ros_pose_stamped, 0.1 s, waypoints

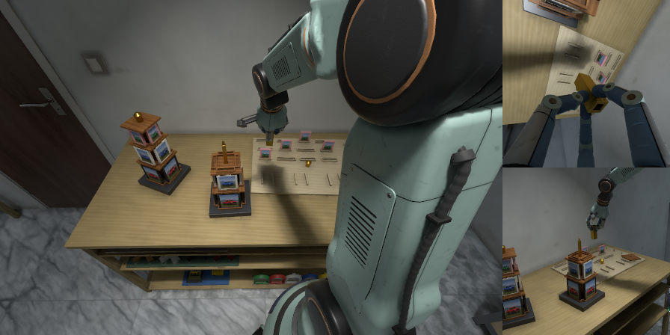R 459 -196 332, 29 -27 -92, 66 -64 40, 12, tips 0 -4 145, 17 8 145, -17 9 145. Base. Head -34 47. Camera 35 166 764, 56 -38 -73, -56 -83 0
pose: {position: {x: 0.4589, y: -0.1963, z: 0.3318}, orientation: {x: 0.902, y: 0.381, z: 0.083, w: 0.185}}
gripper: {position: 0.0119}
thumb: {thumb_x: 0.0000, thumb_y: -0.0038, thumb_z: 0.1445}
index: {index_x: 0.0171, index_y: 0.0083, index_z: 0.1450}
middle: {middle_x: -0.0169, middle_y: 0.0087, middle_z: 0.1454}
base: {forward: 0.0000, left: 0.0000, turn_left: 0.000}
head: {pan: -0.593, tilt: 0.826}

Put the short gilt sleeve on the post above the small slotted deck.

pose: {position: {x: 0.4806, y: -0.1183, z: 0.3772}, orientation: {x: 0.886, y: 0.414, z: 0.092, w: 0.187}}
gripper: {position: 0.0000}
thumb: {thumb_x: 0.0010, thumb_y: 0.0012, thumb_z: 0.1416}
index: {index_x: -0.0058, index_y: 0.0012, index_z: 0.1320}
middle: {middle_x: 0.0046, middle_y: 0.0026, middle_z: 0.1343}
base: {forward: -0.0002, left: -0.0004, turn_left: 0.000}
head: {pan: -0.583, tilt: 0.824}
